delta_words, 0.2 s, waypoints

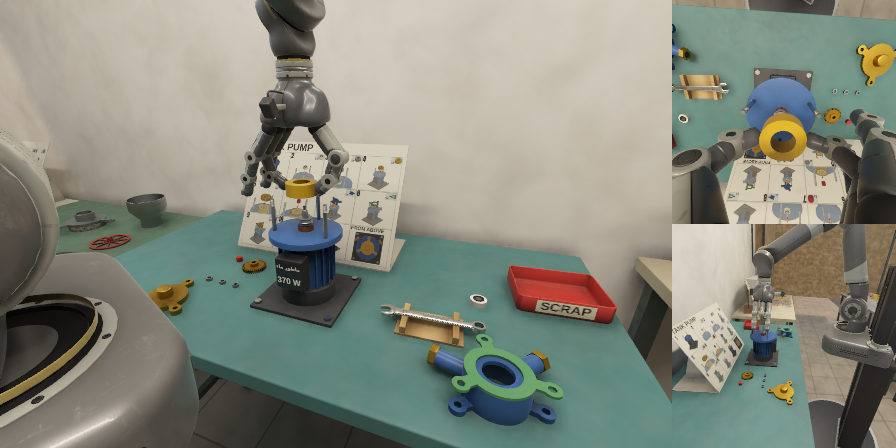R -66 146 571, 0 100 1, -93 -1 38, 53, tips 0 -40 165, 30 95 176, 0 36 164, -30 95 176. Camera 371, -1 36 93, 100 2 0

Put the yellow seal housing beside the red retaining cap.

R left 34 up 15 away 18 tipaway 0 close 15t500506499i500499500m500491497r500499500
